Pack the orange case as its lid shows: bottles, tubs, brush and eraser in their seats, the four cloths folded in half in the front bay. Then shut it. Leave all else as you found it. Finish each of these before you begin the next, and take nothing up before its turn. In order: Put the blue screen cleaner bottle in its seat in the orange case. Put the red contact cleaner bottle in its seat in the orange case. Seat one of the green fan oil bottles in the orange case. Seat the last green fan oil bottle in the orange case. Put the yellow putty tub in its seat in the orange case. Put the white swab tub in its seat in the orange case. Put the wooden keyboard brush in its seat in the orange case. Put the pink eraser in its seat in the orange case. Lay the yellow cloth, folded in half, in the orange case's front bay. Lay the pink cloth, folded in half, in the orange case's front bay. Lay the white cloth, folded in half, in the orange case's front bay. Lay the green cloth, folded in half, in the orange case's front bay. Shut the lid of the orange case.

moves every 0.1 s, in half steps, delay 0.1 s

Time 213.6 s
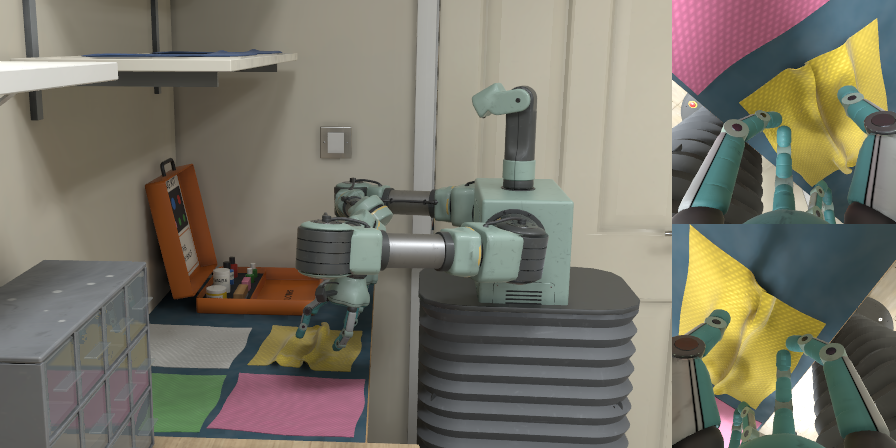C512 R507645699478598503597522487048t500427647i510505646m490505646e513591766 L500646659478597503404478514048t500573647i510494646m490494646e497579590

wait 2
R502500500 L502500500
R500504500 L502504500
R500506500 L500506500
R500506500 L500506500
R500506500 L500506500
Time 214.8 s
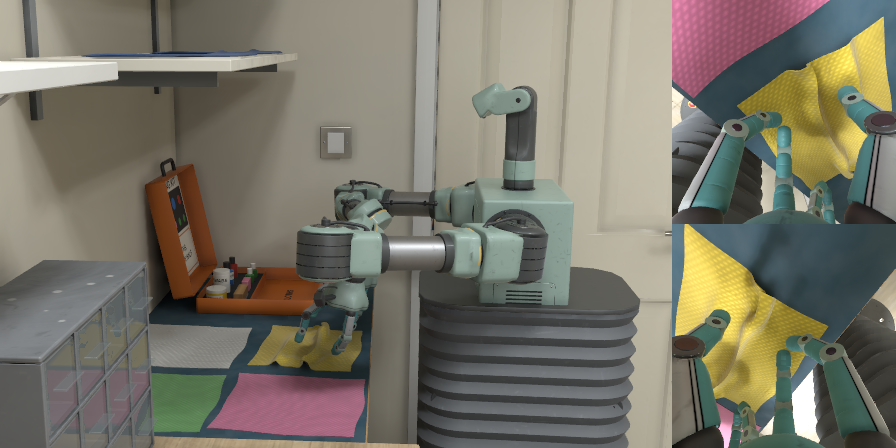C512 R506648699478598503597522487048t500427647i510505646m490505646e513593766 L500648659478598503403478514048t500573647i510494646m490494646e497581590

R502502500
hold
hold
R498496502499500496500 L498496500501500496500
R493494503499500492500 L492494501499500492500
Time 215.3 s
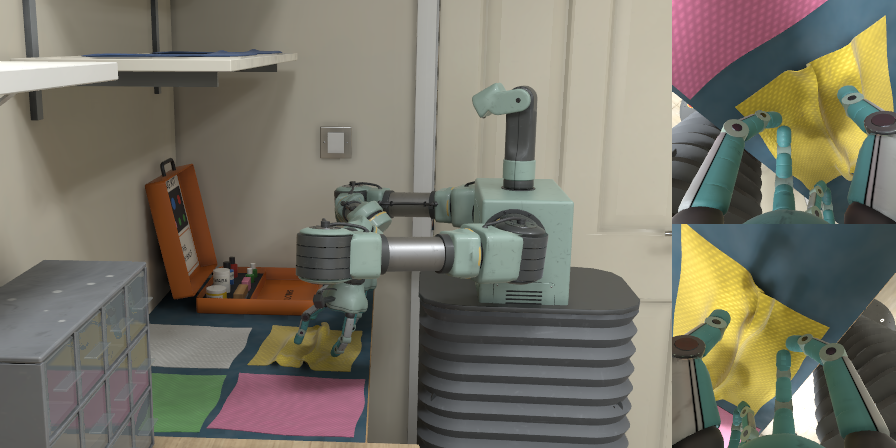C512 R506649699478598503597522487048t500427647i510505646m490505646e513593766 L499649659478598503403478514048t500573647i510494646m490494646e497582590

R485492503499500486500 L482492501499500486500
R479490502498500479500 L473490503498500479500
R473488503494500475500 L467488502497500473500
R469486505495500471500 L463486504495500471500
R466486506495500469500 L460486505495500469500
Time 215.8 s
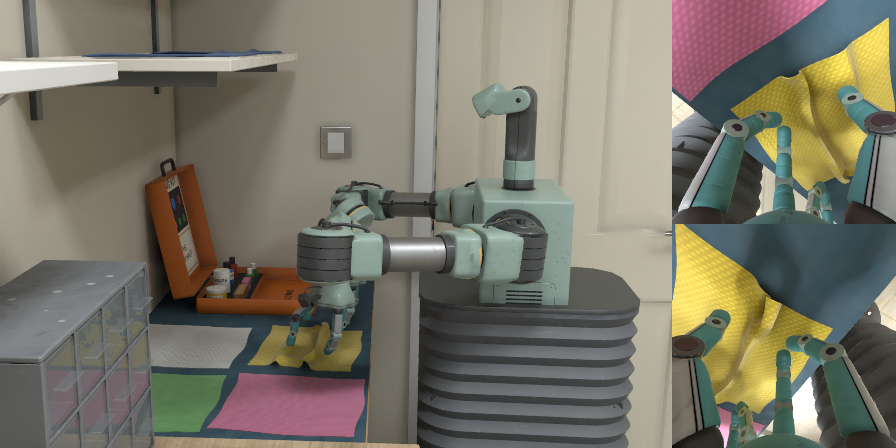C512 R502647699491600501599509486048t500427647i510505646m490505646e514593767 L495648659491600501401491514048t500573647i510494646m490494646e497582589

R466486506495500469500 L459484505495500469500
R467486504495500469500 L459484505496500467500
R467486504495500469500 L461486503496500467500
R471488503495502469500 L465488504495500469500
R473492503495502469500 L469490503497500471500
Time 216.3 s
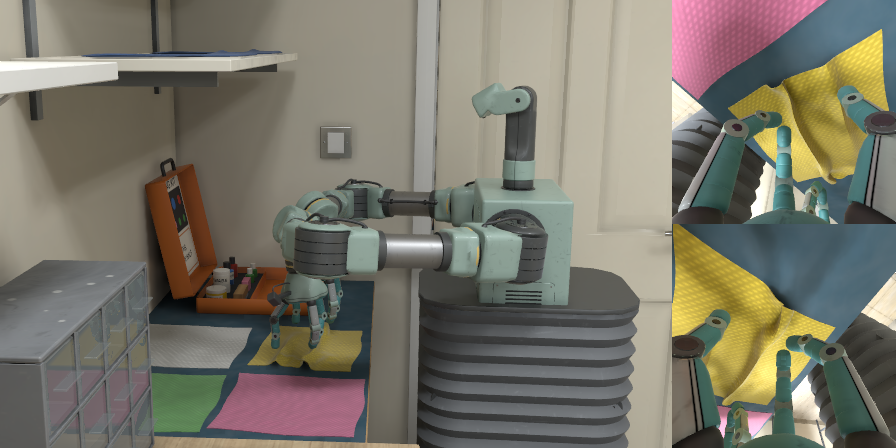C512 R495645700516599498598484486048t500427647i510505646m490505646e513592766 L486645660517599497402517514048t500573647i510494646m490494646e496580594

R471500503496500477500 L467500504498500477500
R467508504499500486500 L465508502499500486500
R469514503499500494500 L469516503
R477516502 L476516500
L488512500
